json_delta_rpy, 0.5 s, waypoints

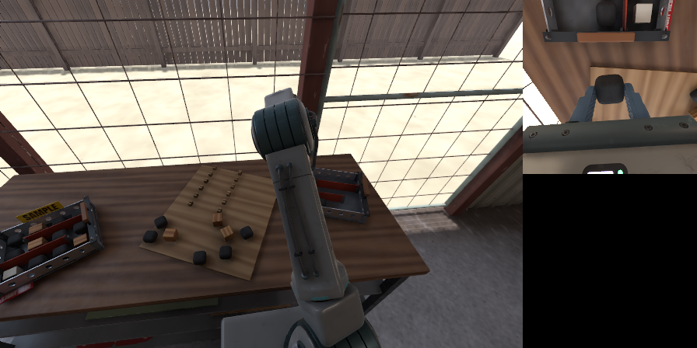R 649 -38 1033, 0 0 -100, -97 26 0, 40. Base. Camera 6 139 1565, 73 -10 -68, -13 -99 0

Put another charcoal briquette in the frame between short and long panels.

{"arm": {"position": {"x": 35.4, "y": -117.9, "z": -8.8}, "rotation": {"roll": 0.1, "pitch": -0.2, "yaw": -4.2}, "grip": 0.33}, "base": {"forward": 0.1, "left": 0.0, "turn_left": 0.0}}
